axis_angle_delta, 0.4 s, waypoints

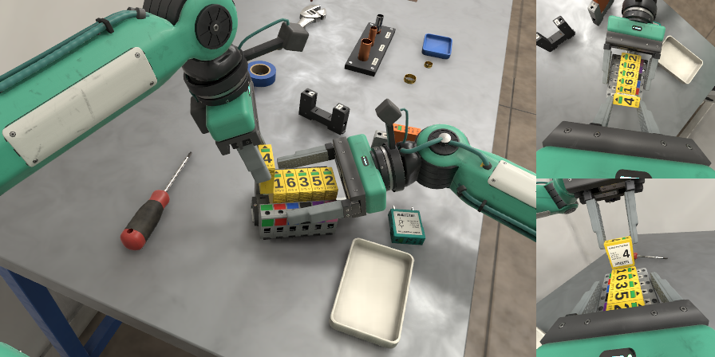R 497 391 56, -42 88 -23, 90 43 0, 90. L 476 433 120, 14 -31 -94, -91 -42 0, 44. Camera 74 300 544, 65 19 -74, 32 -95 4

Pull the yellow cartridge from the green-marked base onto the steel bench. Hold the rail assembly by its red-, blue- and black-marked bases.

right position: 0.1 0.0 -1.4; rotation: -0.90 -0.37 -0.24 1.2; gripper: 6.0
left position: 0.1 0.9 0.7; rotation: 0.91 0.41 0.00 2.2; gripper: 4.3
